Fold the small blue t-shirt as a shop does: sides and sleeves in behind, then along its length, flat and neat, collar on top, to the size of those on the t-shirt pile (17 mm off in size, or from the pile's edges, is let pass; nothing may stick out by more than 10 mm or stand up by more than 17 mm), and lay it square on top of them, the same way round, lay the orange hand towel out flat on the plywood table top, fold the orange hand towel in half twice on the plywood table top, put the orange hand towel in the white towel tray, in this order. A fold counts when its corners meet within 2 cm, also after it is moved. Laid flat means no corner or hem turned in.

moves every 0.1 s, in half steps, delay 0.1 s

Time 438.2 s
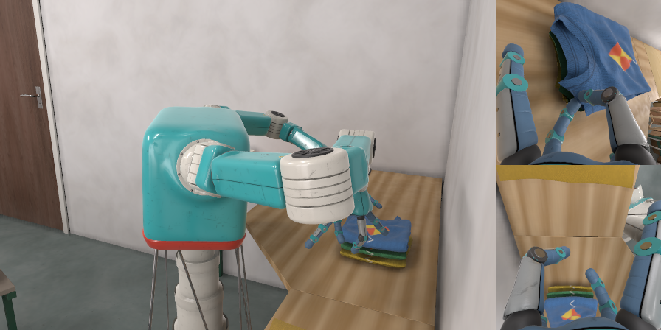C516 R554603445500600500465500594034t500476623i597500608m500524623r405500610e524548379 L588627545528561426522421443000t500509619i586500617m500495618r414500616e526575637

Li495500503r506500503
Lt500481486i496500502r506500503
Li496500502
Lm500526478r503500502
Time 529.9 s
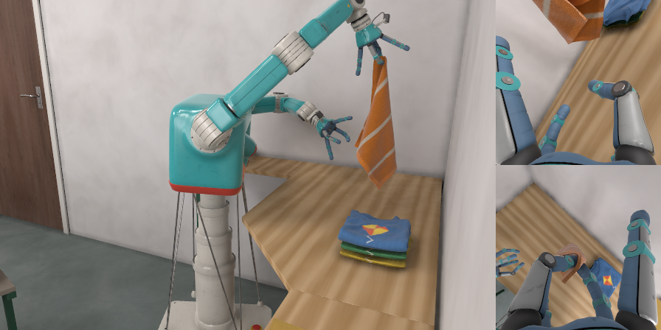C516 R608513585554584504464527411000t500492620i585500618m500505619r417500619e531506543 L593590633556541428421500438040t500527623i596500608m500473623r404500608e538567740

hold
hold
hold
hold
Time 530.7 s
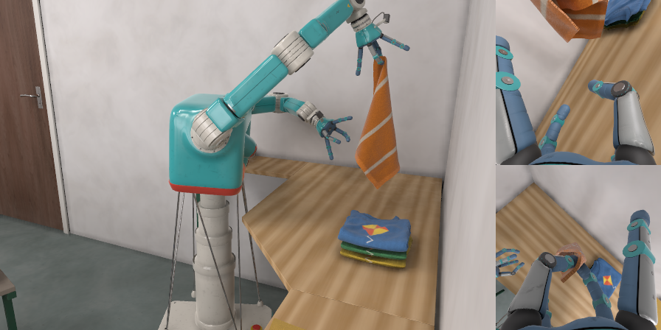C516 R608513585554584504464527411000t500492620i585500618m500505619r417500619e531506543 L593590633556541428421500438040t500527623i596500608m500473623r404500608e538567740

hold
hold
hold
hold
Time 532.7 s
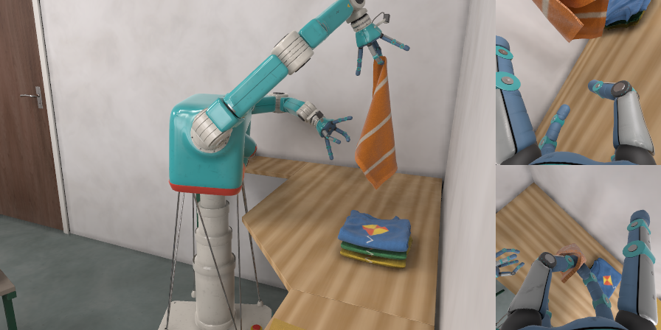C516 R608513585554584504464527411000t500492620i585500618m500505619r417500619e531506543 L593590633556541428421500438040t500527623i596500608m500473623r404500608e538567740

hold
hold
hold
hold
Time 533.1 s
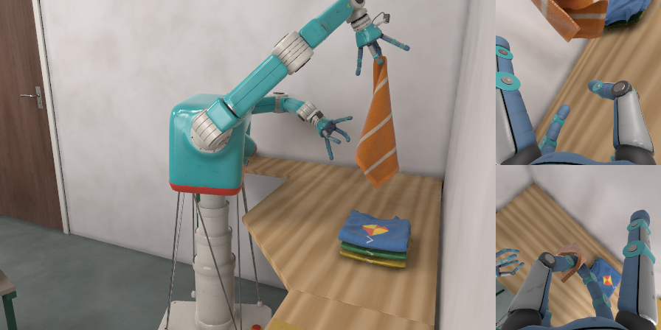C516 R608513585554584504464527411000t500492620i585500618m500505619r417500619e531506543 L593590633556541428421500438040t500527623i596500608m500473623r404500608e538567740

hold
hold
hold
hold
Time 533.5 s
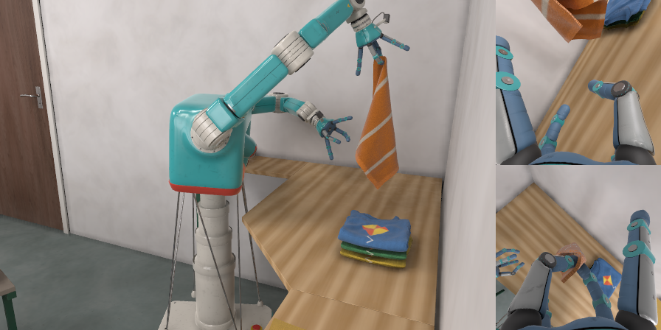C516 R608513585554584504464527411000t500492620i585500618m500505619r417500619e531506543 L593590633556541428421500438040t500527623i596500608m500473623r404500608e538567740

hold
hold
hold
hold
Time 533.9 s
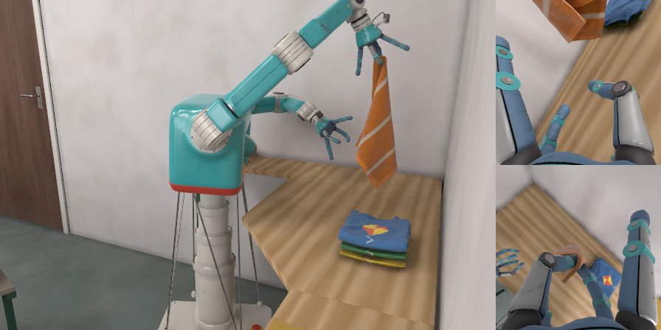C516 R608513585554584504464527411000t500492620i585500618m500505619r417500619e531506543 L593590633556541428421500438040t500527623i596500608m500473623r404500608e538567740

hold
hold
hold
hold
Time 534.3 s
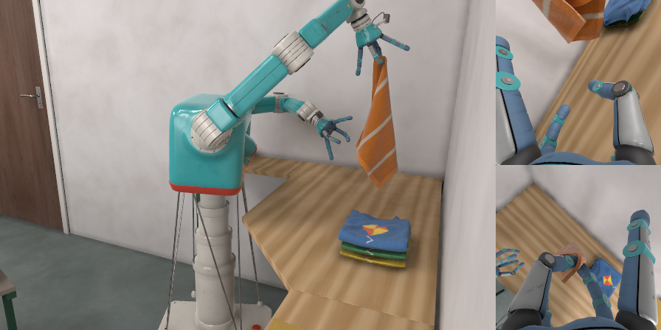C516 R608513585554584504464527411000t500492620i585500618m500505619r417500619e531506543 L593590633556541428421500438040t500527623i596500608m500473623r404500608e538567740

hold
hold
hold
hold
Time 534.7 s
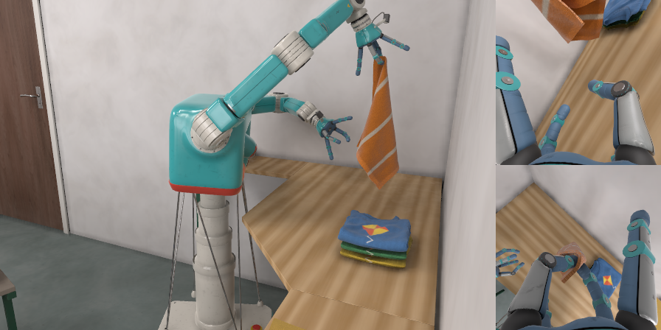C516 R608513585554584504464527411000t500492620i585500618m500505619r417500619e531506543 L593590633556541428421500438040t500527623i596500608m500473623r404500608e538567740

hold
hold
hold
hold
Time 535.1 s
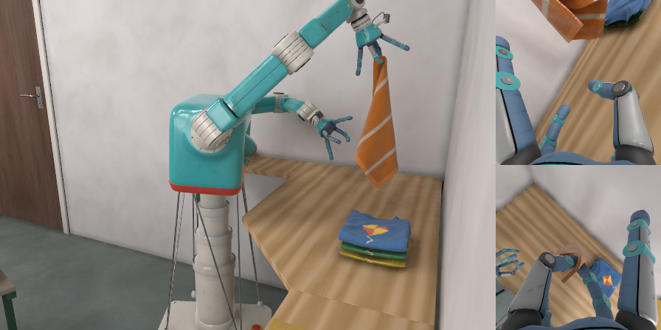C516 R608513585554584504464527411000t500492620i585500618m500505619r417500619e531506543 L593590633556541428421500438040t500527623i596500608m500473623r404500608e538567740

hold
hold
hold
hold
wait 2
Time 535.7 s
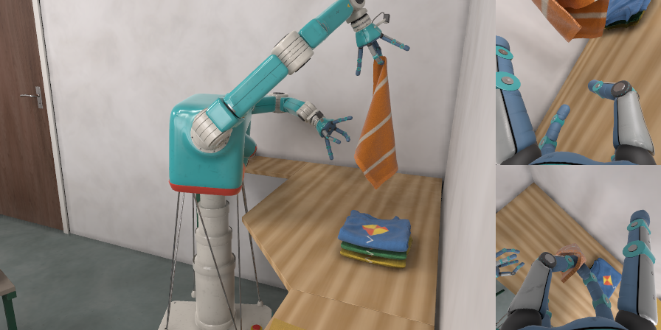C516 R608513585554584504464527411000t500492620i585500618m500505619r417500619e531506543 L593590633556541428421500438040t500527623i596500608m500473623r404500608e538567740

hold
hold
hold
hold
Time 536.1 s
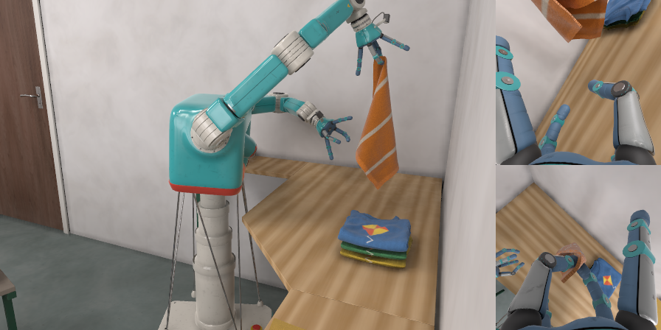C516 R608513585554584504464527411000t500492620i585500618m500505619r417500619e531506543 L593590633556541428421500438040t500527623i596500608m500473623r404500608e538567740

hold
hold
hold
hold
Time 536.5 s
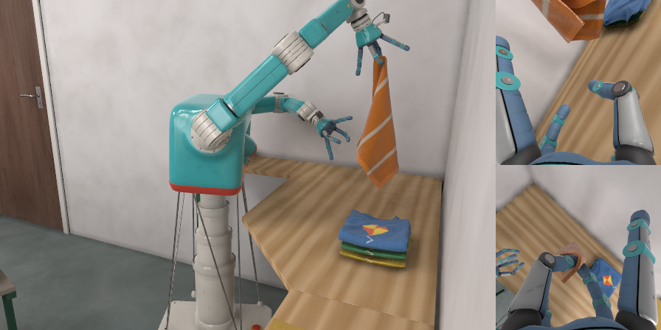C516 R608513585554584504464527411000t500492620i585500618m500505619r417500619e531506543 L593590633556541428421500438040t500527623i596500608m500473623r404500608e538567740

hold
hold
hold
L493494488498496502500
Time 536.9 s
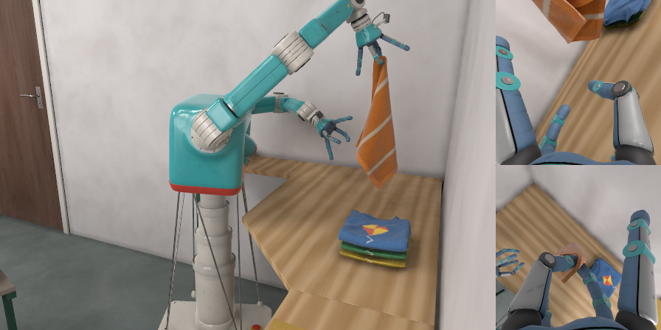C516 R608513585554584504464527411000t500492620i585500618m500505619r417500619e531506543 L593590633556541428421500438040t500527623i596500608m500473623r404500608e538567740

L488492471496490504500
L482490457496482506500
L481488449496478508500
L481486447494478508500
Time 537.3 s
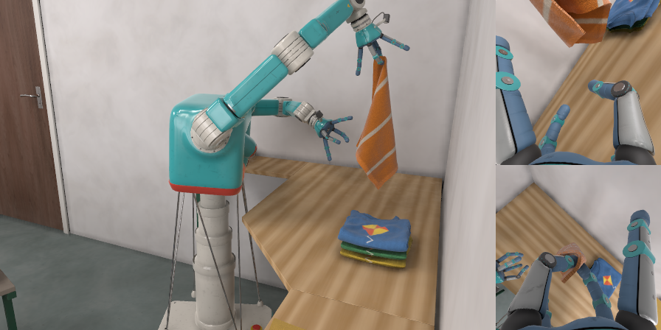C516 R608513585554584504464527411000t500492620i585500618m500505619r417500619e531506543 L590588627561541433427496431040t500527623i596500608m500473623r404500608e542571735

L483488451494478508500
L484488457496480506500
L486490459496482506500
L488492461496482504500
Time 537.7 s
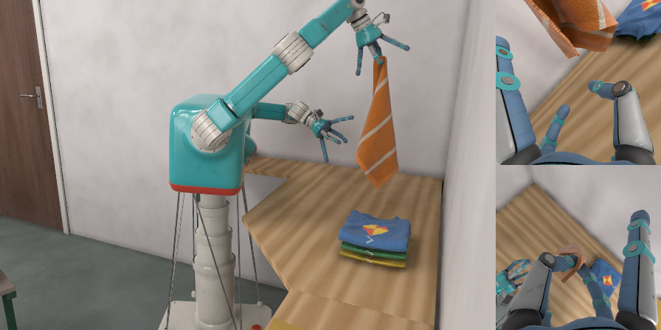C516 R608513585554584504464527411000t500492620i585500618m500505619r417500619e531506543 L587586615569543442440488421040t500527623i596500608m500473623r404500608e553578718

L490492463496484504500e525504439
L490494467494486504500e519502443
L492494471494486502500
L495496480496488502500
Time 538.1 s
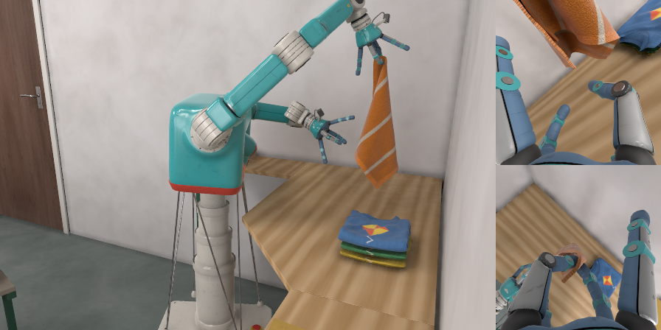C516 R608513585554584504464527411000t500492620i585500618m500505619r417500619e531505542 L586586609574542448449484415040t500527623i596500608m500473623r404500608e557579708

L497496486
R498496500 L496496494500498500500
hold
L498498500
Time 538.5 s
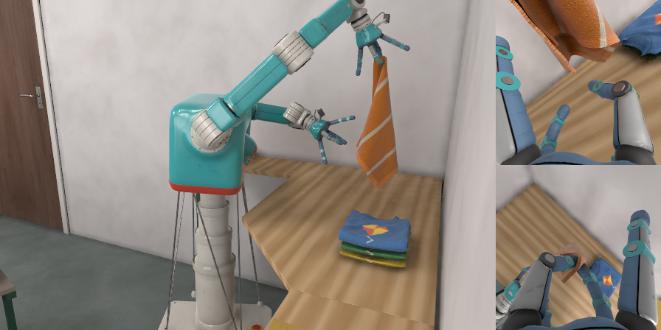C516 R608513584554584504464527411000t500492620i585500618m500505619r417500619e532506542 L585585607576542451453483413040t500527623i596500608m500473623r404500608e559580702

hold
hold
L502496494498498502500
L509494486496496502500
L517494481496492502500
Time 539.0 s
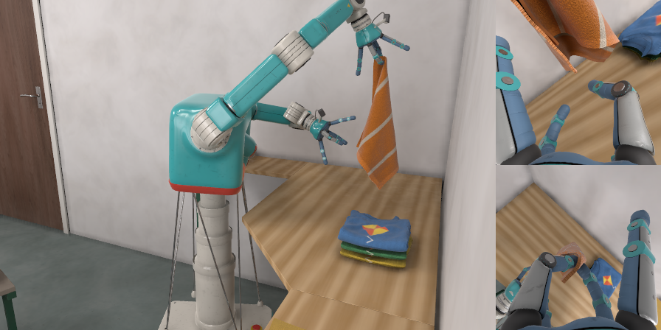C516 R608513585554584504464527411000t500492620i585500618m500505619r417500619e532506542 L586585606576543451454482413040t500527623i596500608m500473623r404500608e559580702

L521494477494492504500
L523492477494492504500
L523492479496492502500
L523496483496492502500
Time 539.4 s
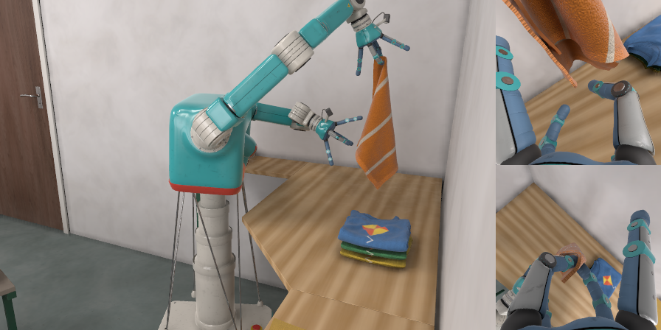C516 R608513584554584504464527411000t500492620i585500618m500505619r417500619e532506542 L591584601578543454460477411040t500527623i596500608m500473623r404500608e560580696

L523498485496494502500
L523498489498494500500
L523496491498494500500
L525496491498496502500
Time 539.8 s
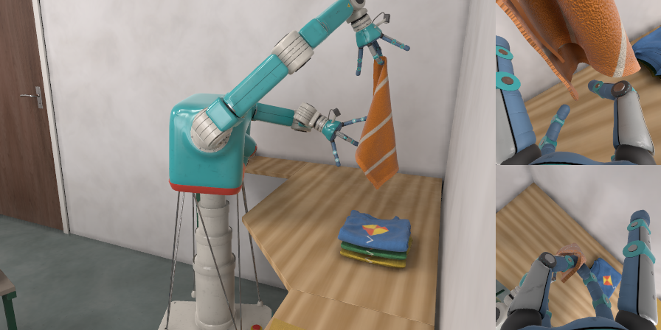C516 R608513584554584504464527411000t500492620i585500618m500505619r417500619e532506542 L597584598580542457465475410040t500527623i596500608m500473623r404500608e561580691

L524496493498496502500
L520498497498496500500
L514496499
hold
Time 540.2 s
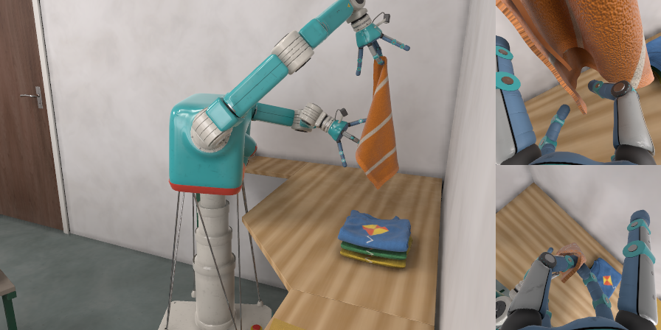C516 R608513584554584504464527411000t500492620i585500618m500505619r417500619e532506542 L602584597581542459467473409040t500527623i596500608m500473623r404500608e561580689

L500496500
hold
hold
hold
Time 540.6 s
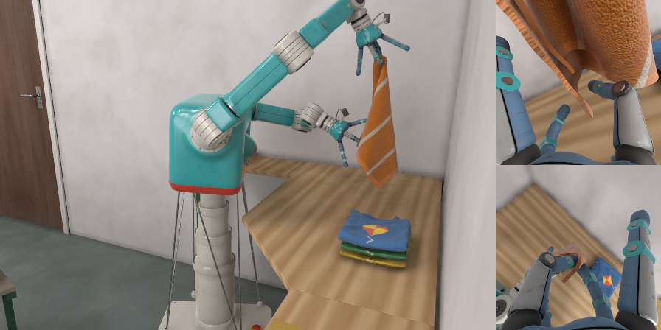C516 R608513584554584504464527411000t500492620i585500618m500505619r417500619e532506542 L602584597581542459467473409040t500527623i596500608m500473623r404500608e561580689

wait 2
L498498500t500499500m500501500
L500500500t500495498i499500501m500508497r501500501
L500502498t500497500i501500500m500504500r500500499
Lt500496500m500504500r500500499
L498500498t500497501m500502501r499500499
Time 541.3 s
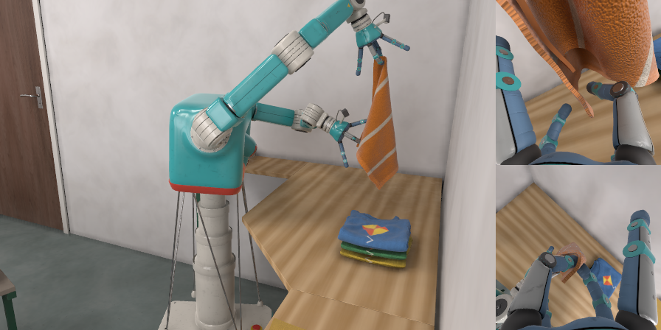C516 R608513584554584504464527411000t500492620i585500618m500505619r417500619e532506542 L603585596581542459467473409032t500523623i597500608m500478622r405500609e561580689

Lt500496500m500504500
Lt500496500m500504500
L498498500t500495500i501500499m500505500
Lt500498499m500502499r501500501
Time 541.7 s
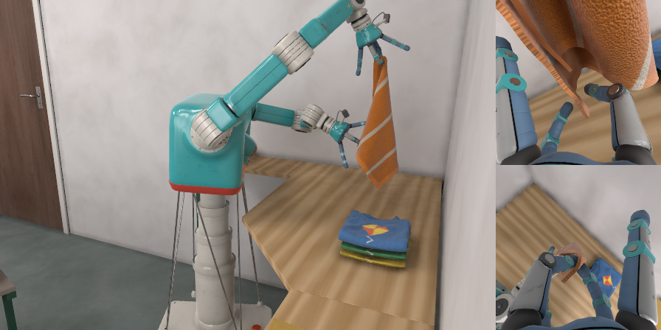C516 R608513584554584504464527411000t500492620i585500618m500505619r417500619e532506542 L603585596581542459467473409024t500519623i595500609m500481623r403500608e561580689

Lt500492496i499500500m500512494r503500503
Lt500498500i501500499m500502500r500500501
Lt500495498i501500499m500507497r502500501
Lt500491496i499500500m500513493r503500502
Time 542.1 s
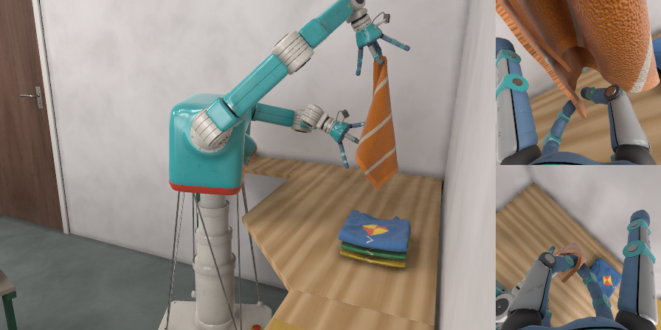C516 R608513584554584504464527411000t500492620i585500618m500505619r417500619e532506542 L603585596581542459467473409011t500513621i593500611m500488620r404500609e561580689

Lt500500502i503500497m500499502r499500499
Lt500501501i503500497m500499501r497500497
Lt500493497i502500498m500510495r498500498
Lt500482488i499500501m500524483r502500501
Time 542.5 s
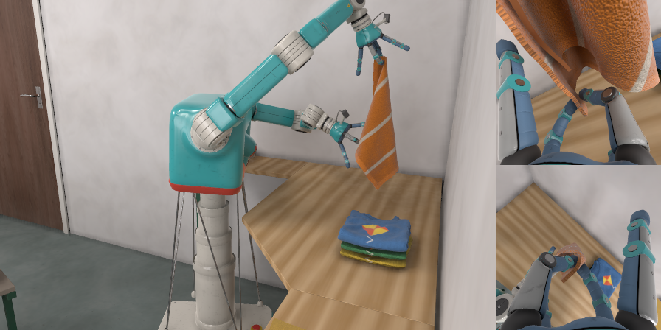C516 R608513584554584504464527411000t500492620i585500618m500505619r417500619e532506542 L603585596581542459467473409007t500511621i592500612m500491620r407500612e561580689

Lt500486491i497500503m500519487r504500503
Lt500501501i505500496m500499501r495500495
Lt500496498i503500497m500506497r495500496
Lt500492496i500500499m500511494r497500498
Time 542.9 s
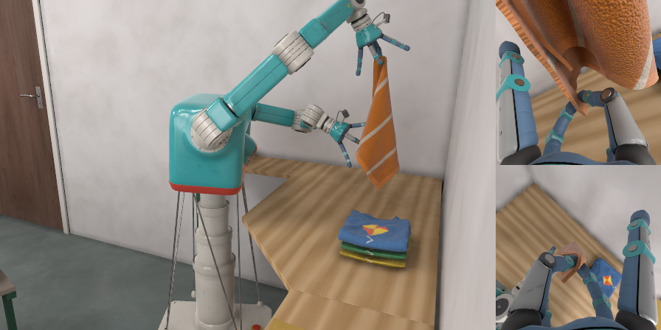C516 R608513584554584504464527411000t500492620i585500618m500505619r417500619e532506542 L603585596581542459467473409001t500508620i590500614m500494619r413500616e561580689

Lt500490494i496500503m500514491r501500501
Lt500484490i495500504m500522484r503500502
Lt500482487i494500504m500525480r503500502
Lt500480485i494500504m500527477r503500502
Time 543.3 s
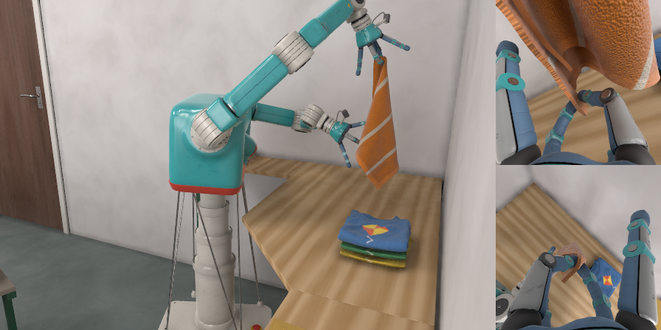C516 R608513584554584504464527411000t500492620i585500618m500505619r417500619e532506542 L603585596581542459467473409000t500508620i590500614m500494619r411500615e561580689

Lt500480485i494500504m500528476r504500503
Li494500503r504500503
Li494500503r503500502
Lr501500500
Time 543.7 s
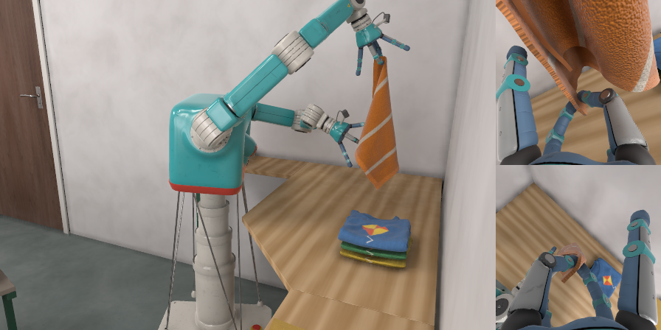C516 R608513584554584504464527411000t500492620i585500618m500505619r417500619e532506542 L603585596581542459467473409000t500507620i583500619m500494620r415500618e561580689

Li495500502r499500499
hold
hold
hold
hold
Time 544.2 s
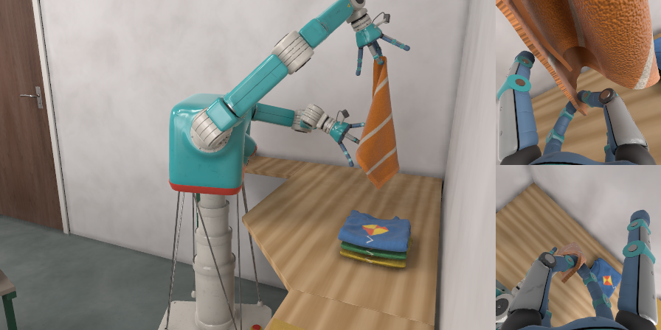C516 R608513584554584504464527411000t500492620i585500618m500505619r417500619e532506542 L603585596581542459467473409000t500507620i576500621m500494620r419500620e561580689

R496496500498498500500 L496494508502502500500
R494498500496494502500 L493492516504504500500
R490498499494488502500 L491488526504508502500
R488498499492482502500 L488488531506510504500
R486498499490480501500t500519486 L486486535508510504500
